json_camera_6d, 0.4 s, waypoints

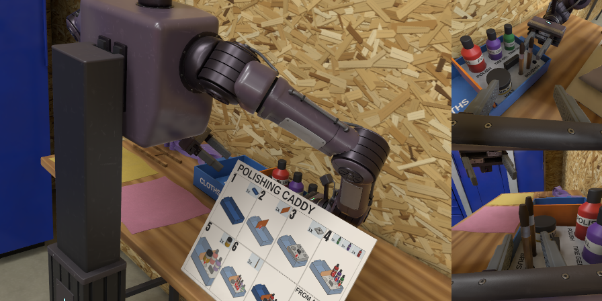R 144 130 1627, -76 -18 63, 65 -24 72, 40. L -10 27 1640, 76 65 5, -25 36 -90, 80. Base. Camera 846, 8 -92 -39
{"right": {"position": [0.144, 0.130, 1.627], "rotation": [-0.022, -0.953, -0.303, 0.652, -0.244, 0.718], "gripper": 0.040}, "left": {"position": [-0.010, 0.027, 1.640], "rotation": [0.599, -0.675, -0.432, -0.246, 0.358, -0.901], "gripper": 0.080}, "base": [0.000, 0.000, 0.000]}

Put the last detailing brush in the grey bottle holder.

{"right": {"position": [0.164, 0.135, 1.609], "rotation": [-0.035, -0.951, -0.306, 0.646, -0.255, 0.719], "gripper": 0.040}, "left": {"position": [-0.010, 0.027, 1.640], "rotation": [0.599, -0.675, -0.432, -0.246, 0.358, -0.901], "gripper": 0.080}, "base": [0.000, 0.000, 0.000]}
